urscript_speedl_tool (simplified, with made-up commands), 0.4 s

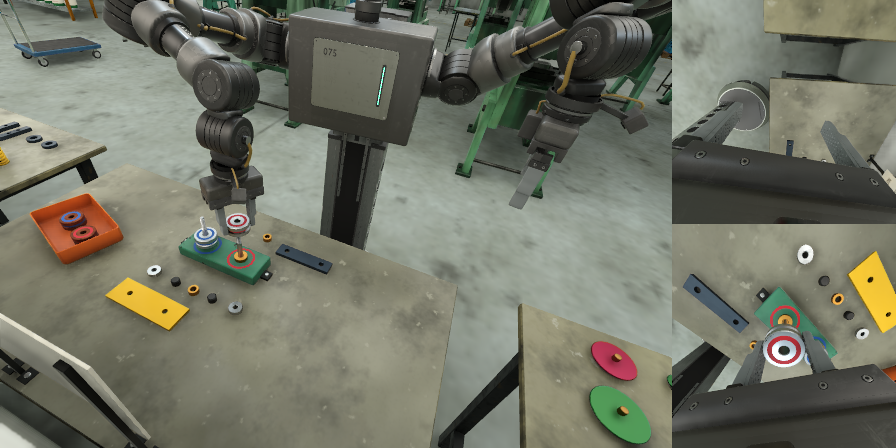R -167 473 527, 0 100 0, -81 0 -59, 51. L 349 274 459, 0 100 0, -54 0 -84, 110. Base. Camera 612, 6 65 76, 100 -10 0

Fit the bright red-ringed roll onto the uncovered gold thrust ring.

right: speedl(in_tool([-0.004, 0.004, 0.036, 0.00, 0.00, 0.00]), a=5)
right: rq_move(161)
left: speedl(in_tool([0.000, 0.000, 0.000, 0.00, 0.00, 0.00]), a=5)
left: rq_move(0)
set_base([0.000, 0.000, 0.000])
